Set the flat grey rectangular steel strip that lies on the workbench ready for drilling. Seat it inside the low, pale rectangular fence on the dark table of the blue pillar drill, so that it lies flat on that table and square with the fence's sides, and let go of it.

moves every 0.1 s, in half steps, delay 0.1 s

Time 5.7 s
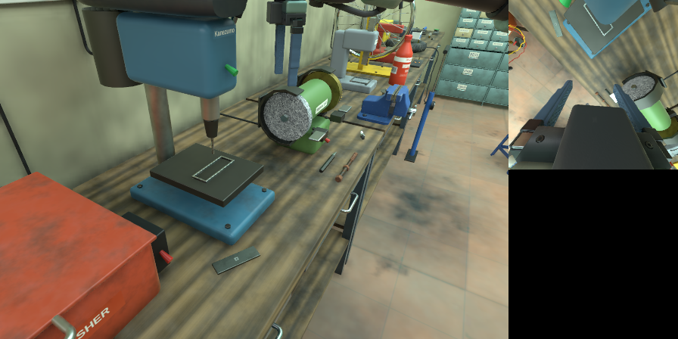C533 R519548413500600500476500597080e520495339

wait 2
R500498500e500502500
Re502506501
Re503510502
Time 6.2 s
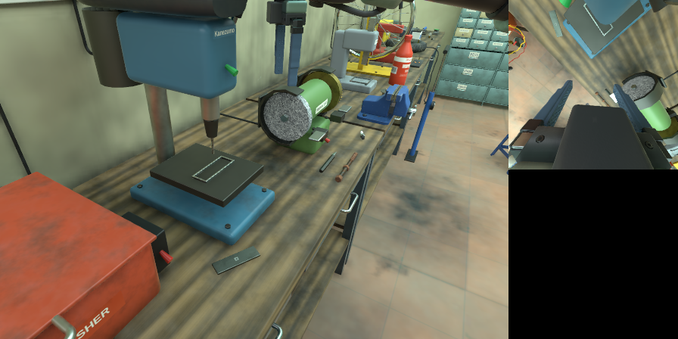C533 R519548413500600500476500597080e520495339

Re503512502
Re503514504
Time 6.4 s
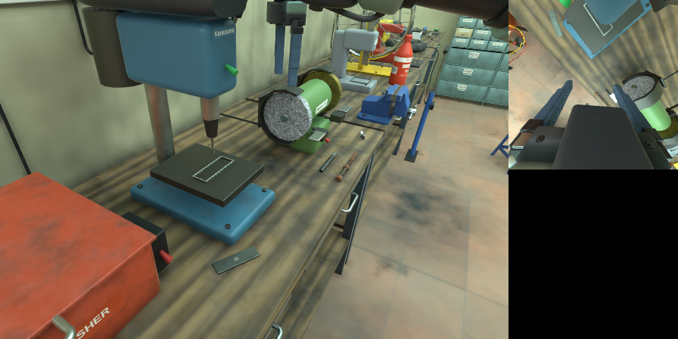C533 R519548413500600500476500597080e521496339

Re503516504
Re504516505
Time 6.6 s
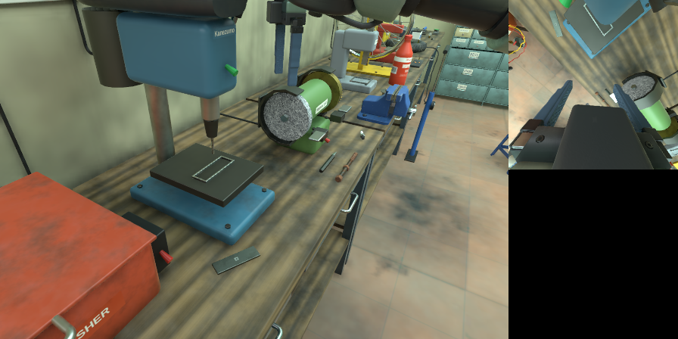C533 R519548413500600500476500597080e521498339

Re506518506
Re506520506
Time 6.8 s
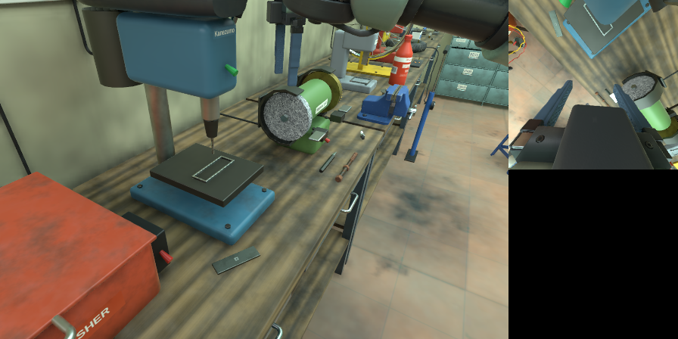C533 R519548413500600500476500597080e521500340

Re506518506
Re506518506
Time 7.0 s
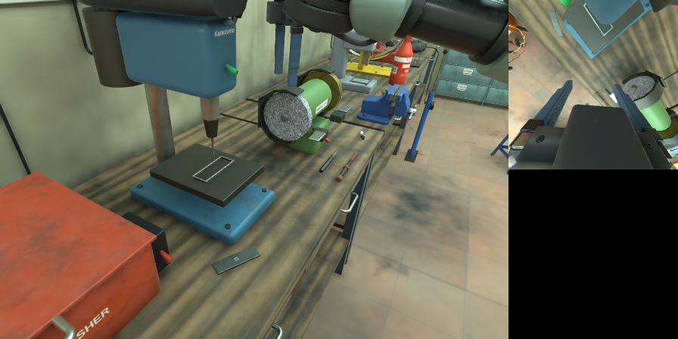C533 R519548413500600500476500597080e522502340

Re508518507
Re508520507
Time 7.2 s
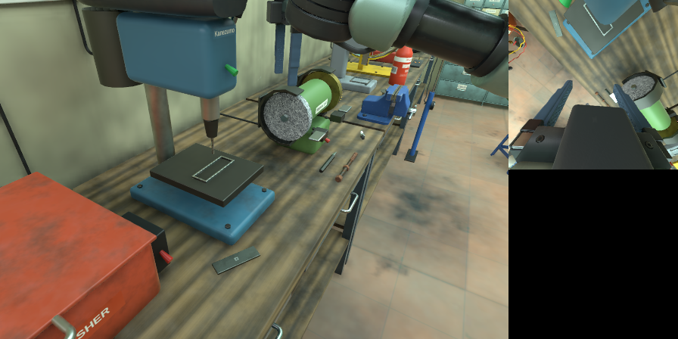C533 R519548413500600500476500597080e523504341

Re508520507
R500500500e508518507
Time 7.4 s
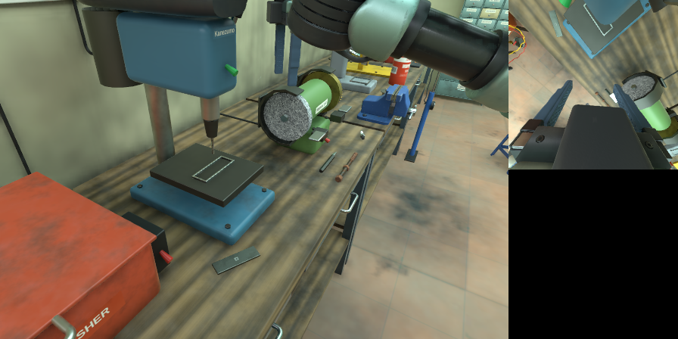C533 R519548413500600500476500597080e523506342

Re508514507
Re505510503
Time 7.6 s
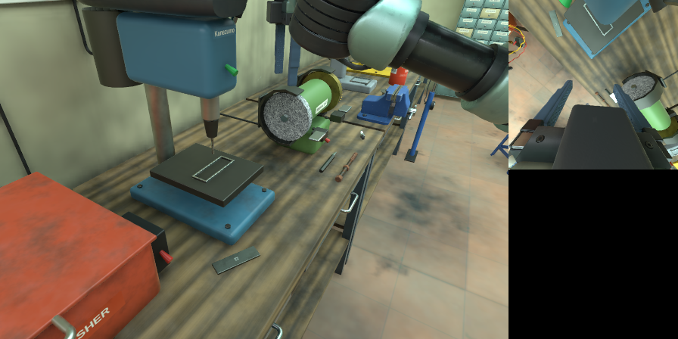C533 R519548413500600500476500597080e524508342

R500502500
Re502504501
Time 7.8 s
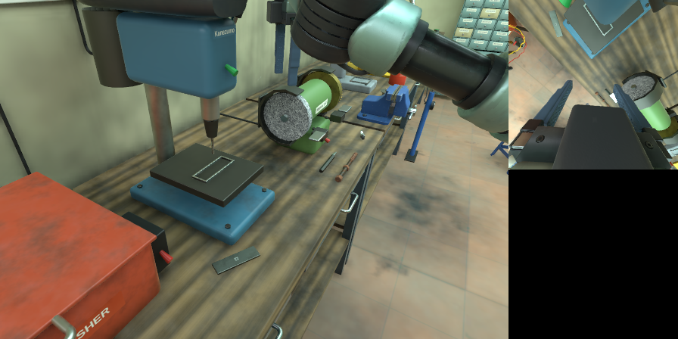C533 R519547413500600500476500597080e525509343

hold
hold
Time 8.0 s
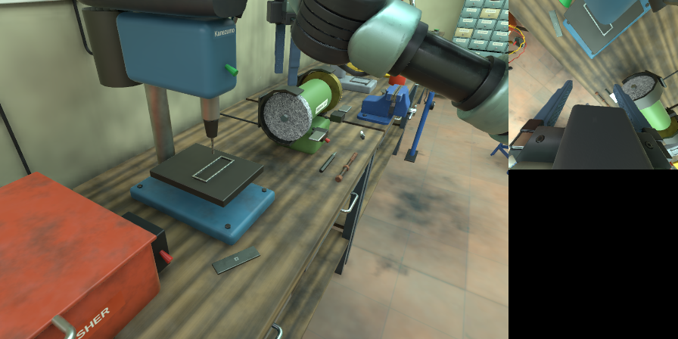C533 R519548413500600500476500597080e525510343

hold
hold
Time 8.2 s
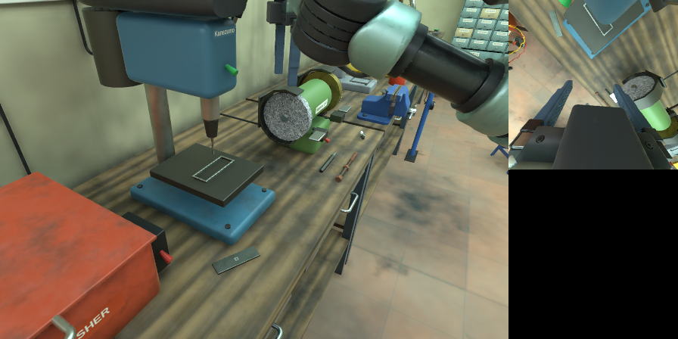C533 R519548413500600500476500597080e525510343

R495524481498496508463
R487548461495492518500
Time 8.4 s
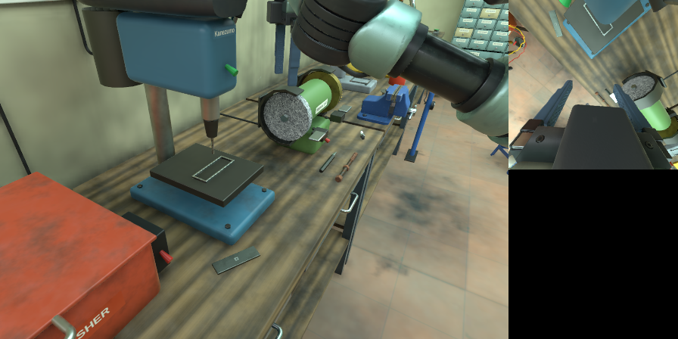C533 R519548413500600500476500597080e525510343

R482564446494488524500
R479572440493486528500
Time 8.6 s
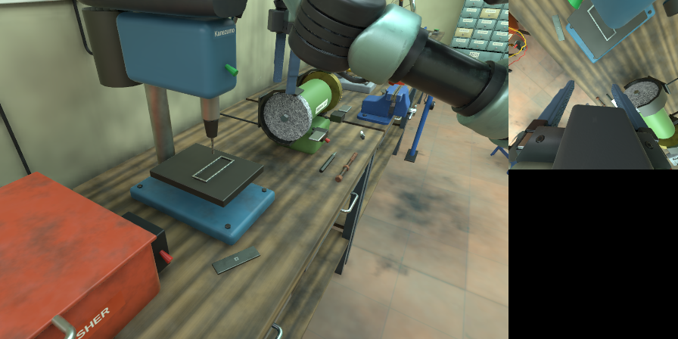C533 R518553409493600498473500596066e524511339

R477576434491486529500
R478578433489486528500e493508455
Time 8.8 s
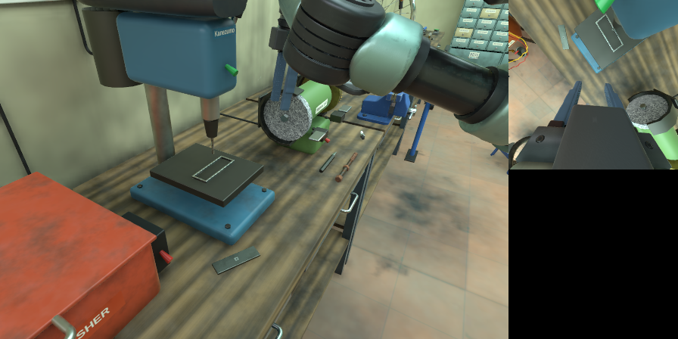C533 R515561403483598495468500595043e522513332

R476578432489486528500
R475576433490488526500
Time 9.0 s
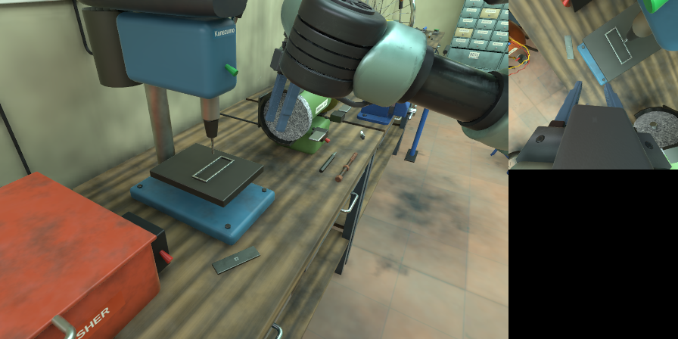C533 R513569395473596490463500593043e521514327

R477578434490488522500
R478578437490488517500e495522476
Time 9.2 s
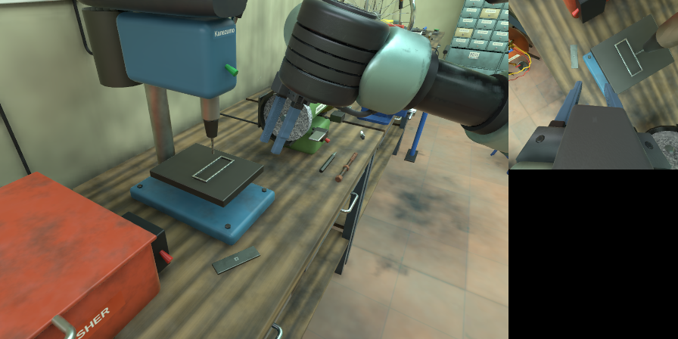C533 R510578388463592484459499591043e521516324

R479580440491490516500e496522479
R479580443492492514500e495528481
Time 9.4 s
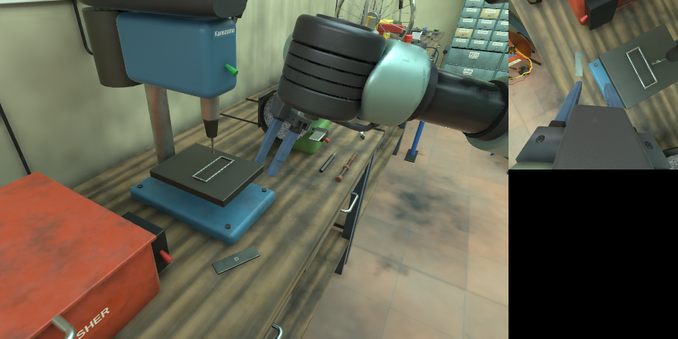C533 R508587381458588479455499589043e520519321

R480580445493494512500e494536485
R483580449494494510500e495538488
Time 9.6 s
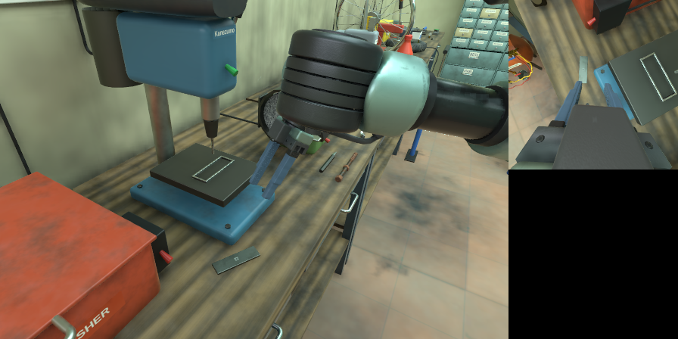C533 R505596374454585475452499588043e519522319

R486572460496494507500e497534494
R490558474496496503500
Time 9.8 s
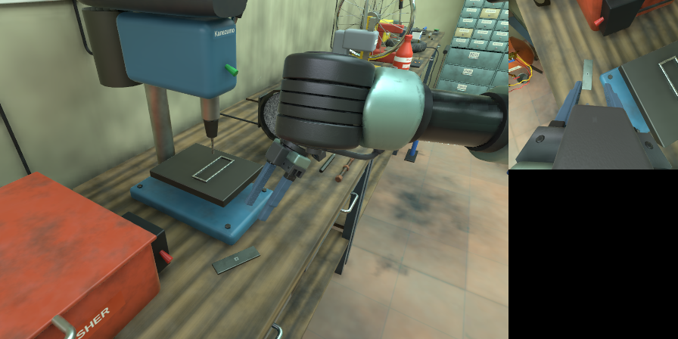C533 R503605368451582472450500587043e519526317

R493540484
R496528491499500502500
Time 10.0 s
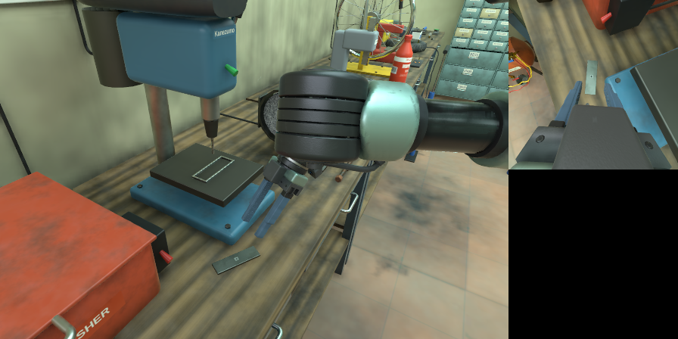C533 R502611365450581470449500586043e519529317

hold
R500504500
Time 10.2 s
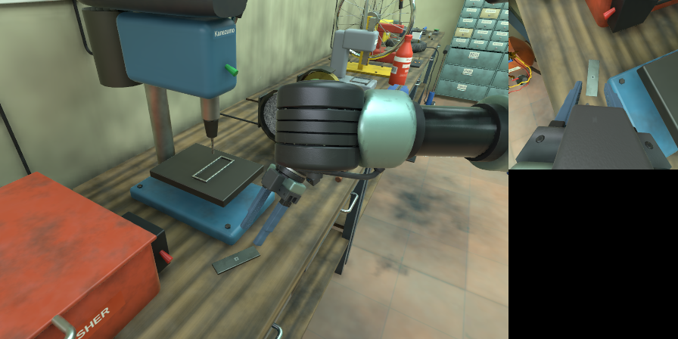C533 R502615364450581470448500586043e518531317

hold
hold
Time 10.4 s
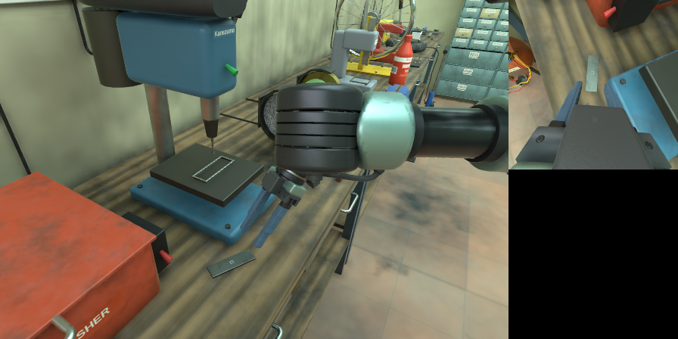C533 R502615364450581470448500586043e518532317

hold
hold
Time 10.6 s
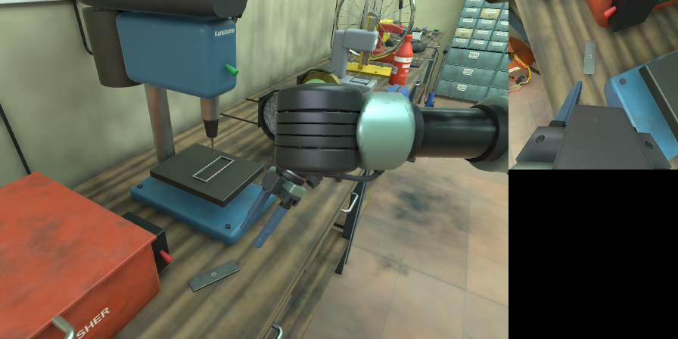C533 R502615364450581470448500586043e518532317

R484514487
R469528473500498500500
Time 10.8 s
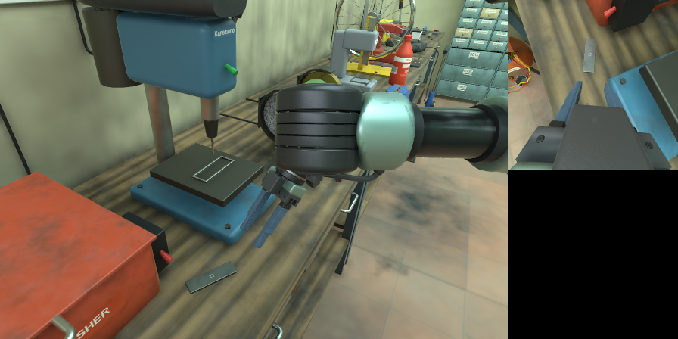C533 R502615364450581470448500586043e518532317

R474540476e501514482
R486542488e499518497
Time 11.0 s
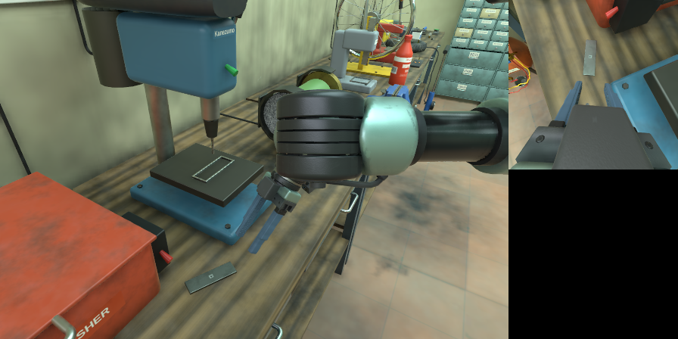C533 R498618361450581469448500585043e519533314

R493534496e498518503
R496522500e498510503
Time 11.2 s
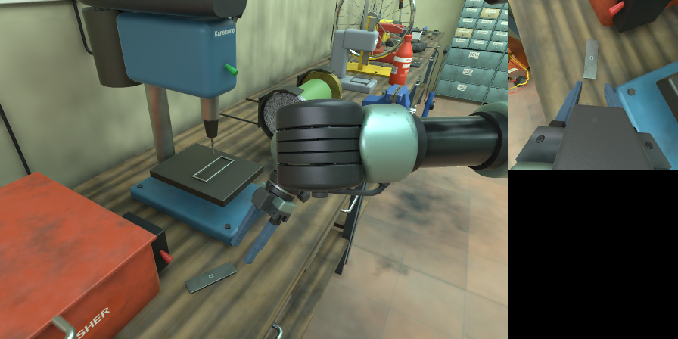C533 R497623360450581469448500585043e519535314

R500510500e500504500
R500502500
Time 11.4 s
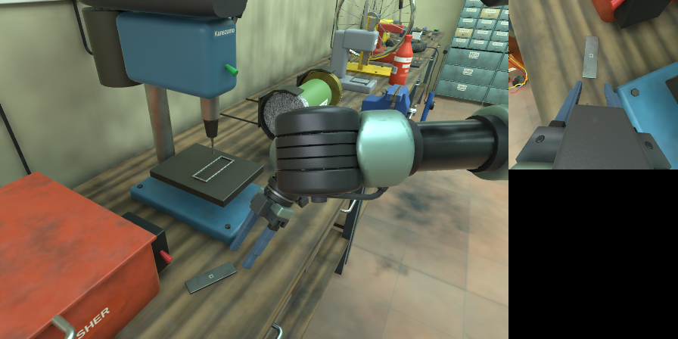C533 R496626360450581469448500585043e519537315

hold
hold
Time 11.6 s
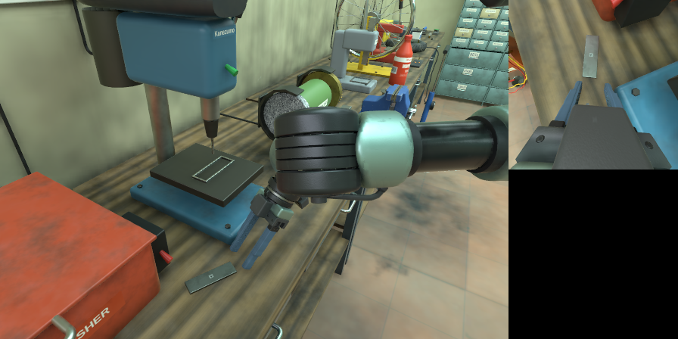C533 R496626360450581469448500585043e519537315

hold
R496486495500500500509
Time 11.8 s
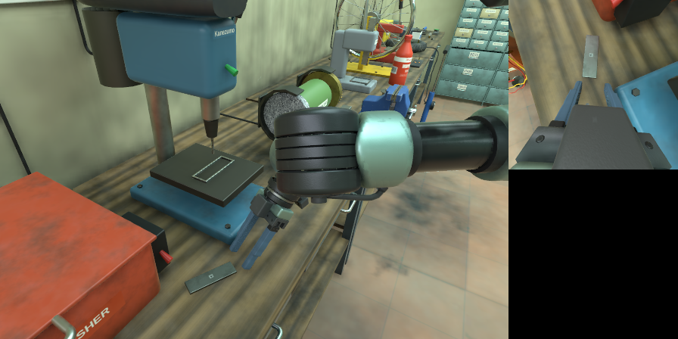C533 R496626360450581469448500585043e518537315

R491472491
R484472487499500502500
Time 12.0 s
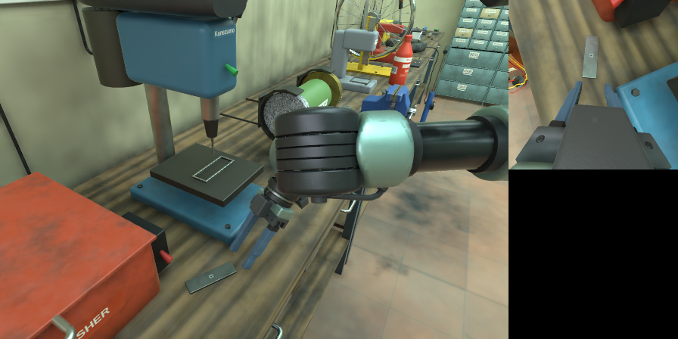C533 R496625359450581469448500585046e519536314

R478480481498500503500
R474484476498500503500
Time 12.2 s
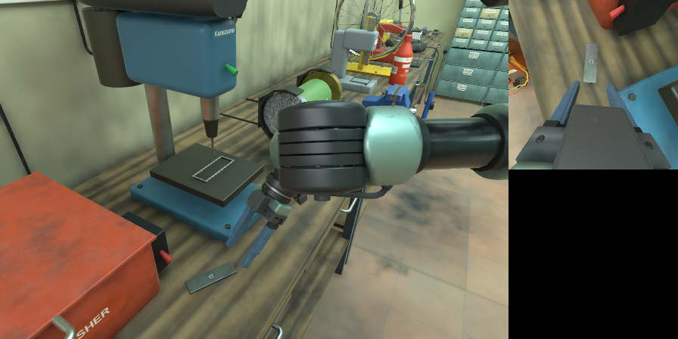C533 R494622358450581469448500585052e519534312

R474488476498500503500e504482481
R476496477498500503500e503490490
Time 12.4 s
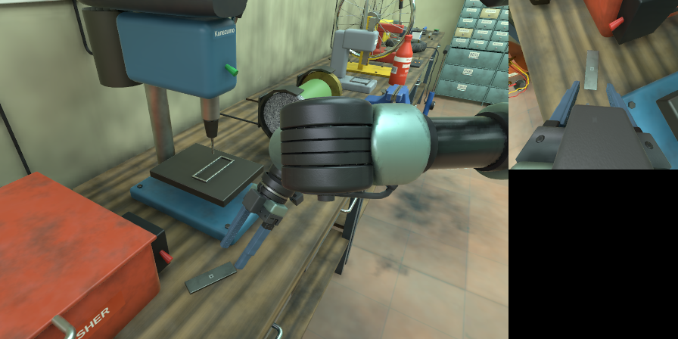C533 R492620355448580468448500585052e519532310

R477508480498500503500e502500492
R483522486e500508496
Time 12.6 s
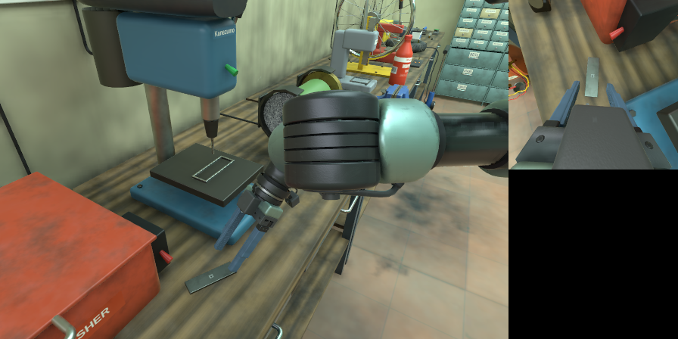C533 R489619353447579468448500585052e520531308

R491528492
R495528497
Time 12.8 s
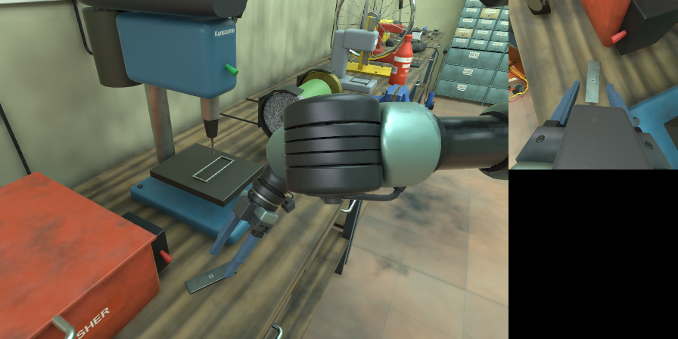C533 R487621351447578467448500585052e520532308

R498522499
hold
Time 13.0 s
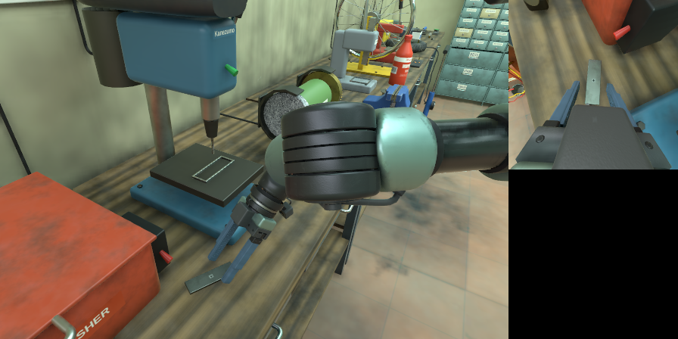C533 R486624350447578467448500585052e520534308

R500502500
hold
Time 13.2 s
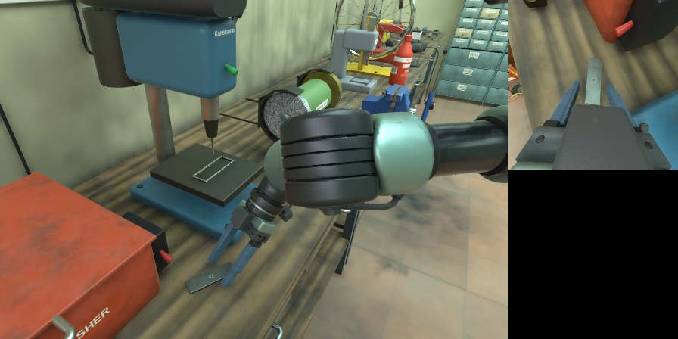C533 R486626350447578467448500585052e520535308

hold
hold
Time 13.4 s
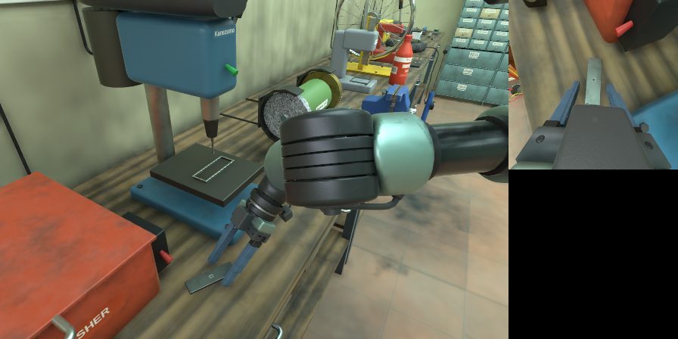C533 R486626350447578467448500585052e520535308

R500500500499500502460
R500500500499500502460
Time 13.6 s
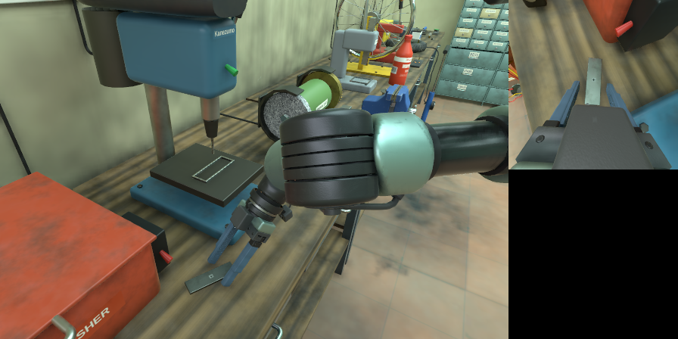C533 R486626350447578467448500585052e520535308

R500500500500500500460
R500500500500500500462
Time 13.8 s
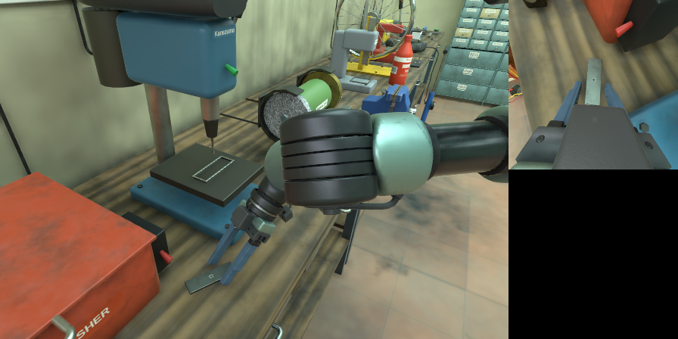C533 R486626350446578467448500585038e520535308

hold
hold
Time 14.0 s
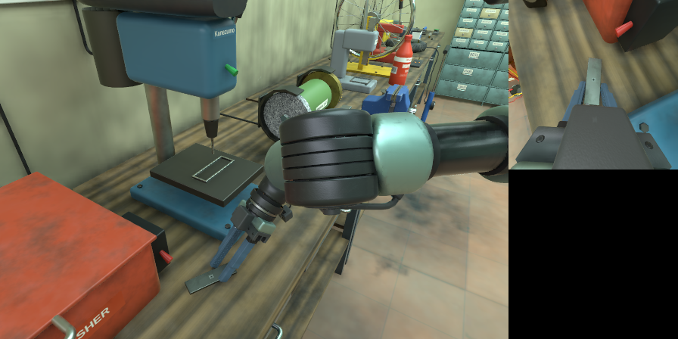C533 R486626350446578467448500585029e520535308

R499490502
R501470503
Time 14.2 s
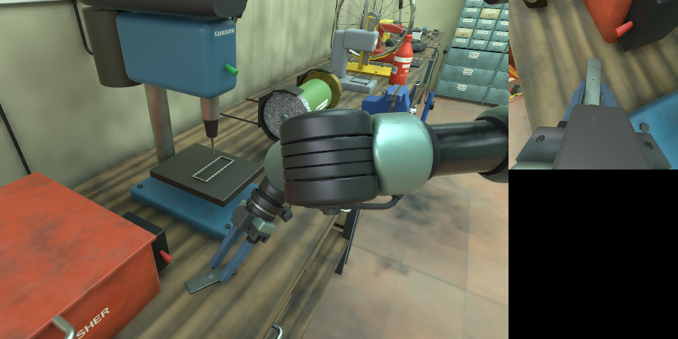C533 R486626350446578467448500585029e520535308

R505446507501498498500e503464495
R510424515499496497500e503454504
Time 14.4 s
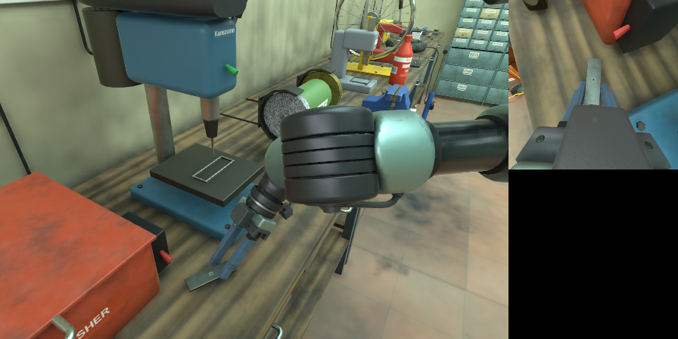C533 R486623351446578467448500585029e520533308

R518416529497492496500e501454519
R528420548497490496500e497464537
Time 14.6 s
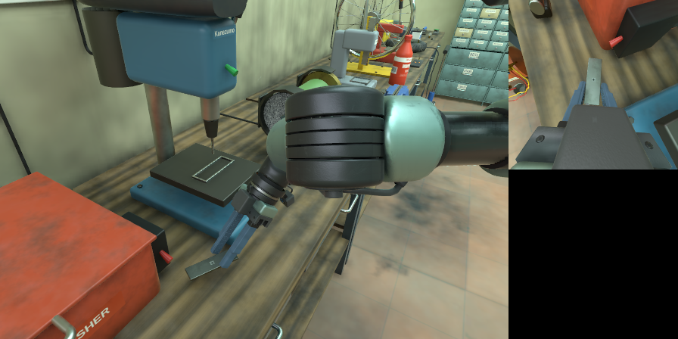C533 R487615352448578467447500585029e520528308

R533430564497488496500e495478559
R535442577499484497500e495488575
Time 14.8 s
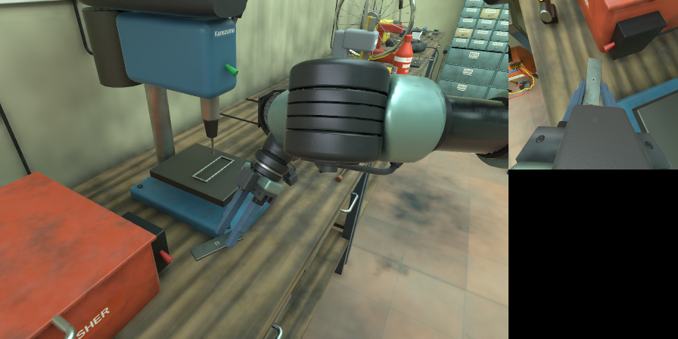C533 R490606357450579464444502583029e520524312

R535456586499484497500e499492589
R532464591499486497500e508480601
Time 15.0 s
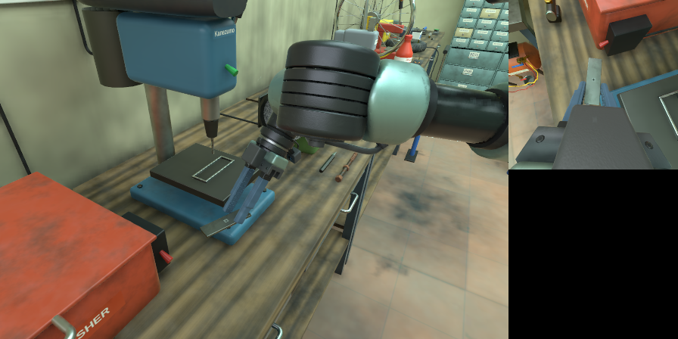C533 R494599366454580461439503579029e519523320

R524472596500484500500e514484602
R518480599503484502500e519502602
